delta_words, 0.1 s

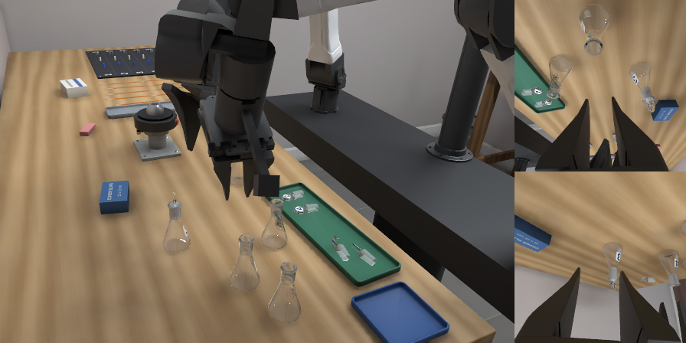R -75 302 644, -29 80 -53, 86 -2 -51, 44. L -13 292 491, -11 92 38, -95 1 -32, 25. Camera 417, 2 47 88, 100 -4 0

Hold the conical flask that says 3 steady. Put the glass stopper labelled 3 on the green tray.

R left 4 near 16 tipnear 1 ccw 6 L left 17 down 1 near 4 tipaway 7 ccw 2 tipleft 2
